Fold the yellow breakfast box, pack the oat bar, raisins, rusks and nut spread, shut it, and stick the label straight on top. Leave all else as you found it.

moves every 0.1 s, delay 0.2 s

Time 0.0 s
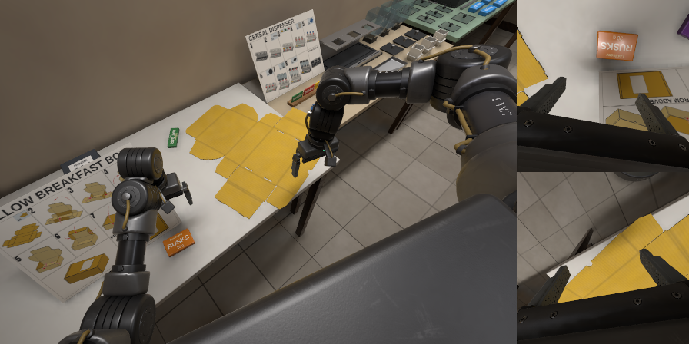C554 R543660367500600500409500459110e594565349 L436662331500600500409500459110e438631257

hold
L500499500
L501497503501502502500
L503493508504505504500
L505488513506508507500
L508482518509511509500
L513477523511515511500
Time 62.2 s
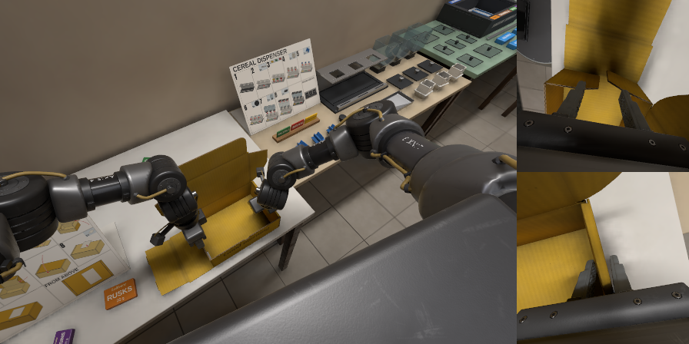C554 R504695355488592538586491550024e563594346 L454681317500600500446500584053e406585291

hold
hold
hold
R498504500498498504490 L500491500500502500500
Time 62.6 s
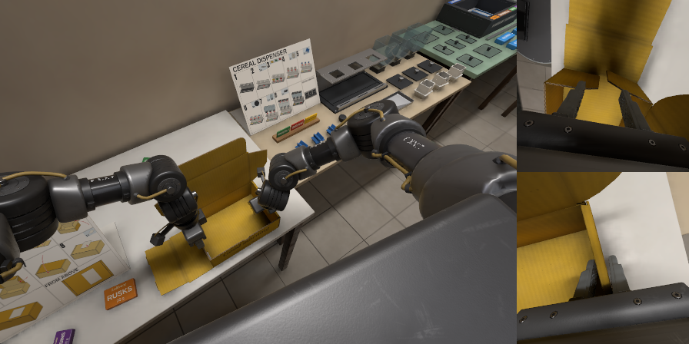C554 R503694355487591539586491550021e564594346 L454681318500600500446500584054e406585291

R497506500495495508490 L499480498500507500487
R498506501496495507493 L489482492501521500500e483482500
L477493485502537501476e475483495
L468501480503548502500e468485490
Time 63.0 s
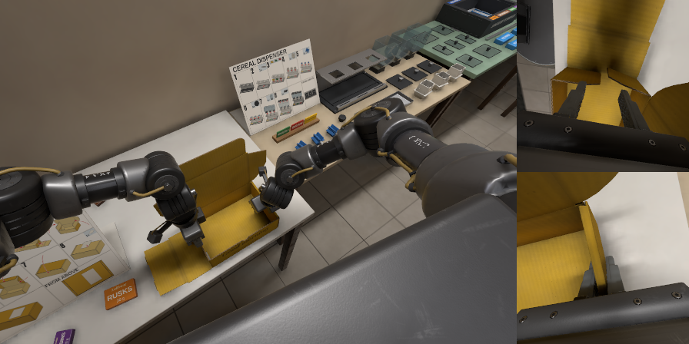C554 R503695355479592534584499554011e568593347 L453676317500600500452500588044e406582292

L465503478503553502487e466486487
L465504476503554502500e465487484
L466504477503554502486e464488481
L464507476504554501500e460491474
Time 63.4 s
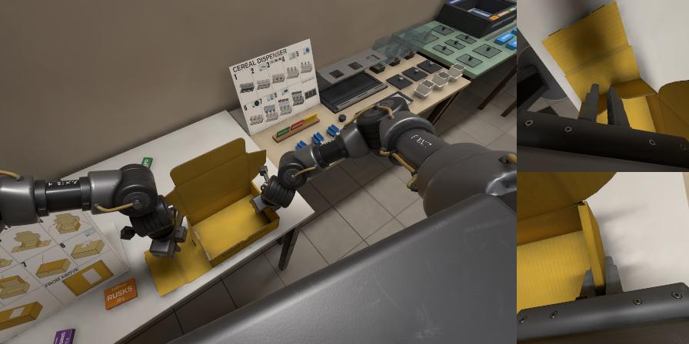C554 R503695355478592533584500555009e569593347 L441676309499600505516495599014e394576289

L463512476504549499500e457496467
L462521475505536494500e450509450
L464530476504522489500e451523437
L470534481503510489500
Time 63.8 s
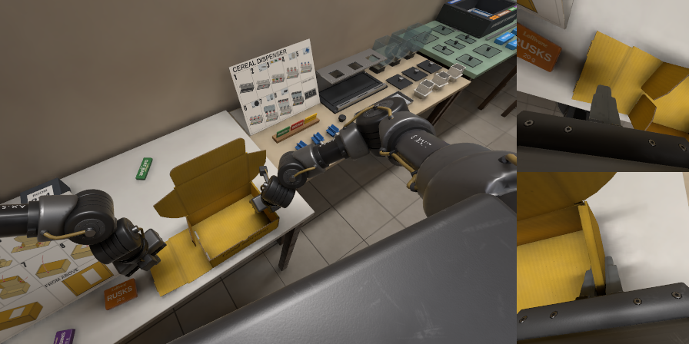C554 R502695355478592533583500555009e569593347 L427679298504599510576490565000e379572279

L480535488503504491500
L492532496502501494500
L500528501
L502518503
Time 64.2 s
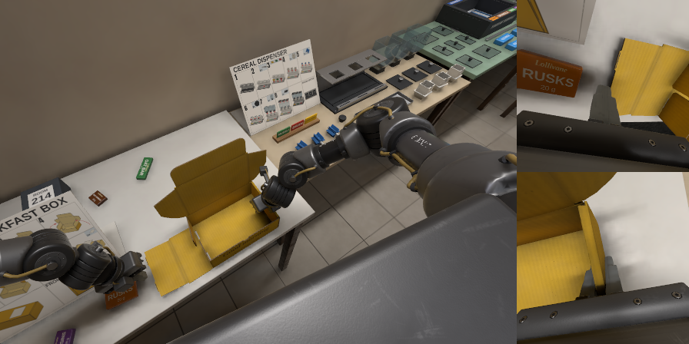C554 R503695355478592533583500555009e570593347 L417693291519597513582477553000e365581258

L502508501
hold
hold
hold
